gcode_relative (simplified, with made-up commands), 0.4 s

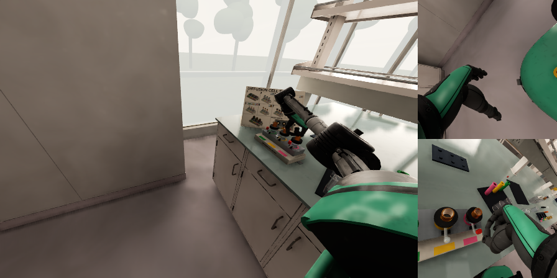R 394 -735 990, 0 0 -100, -74 -67 0, 0, tips 17 40 106, 19 51 108, 7 44 69, -10 41 62, -21 40 56. L 131 312 419, -13 16 -98, -99 7 14, 96, tips 15 12 123, 21 -106 124, 4 -106 125, -13 -107 122, -28 -104 102. Base. Head -32 28. Camera 124 -48 1338, 70 -47 -55, -53 -85 5

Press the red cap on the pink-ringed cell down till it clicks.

T1 G91 G1 X-0.9 Y-1.4 Z-22.5 A0.0 B0.0 C-1.0 S0.0
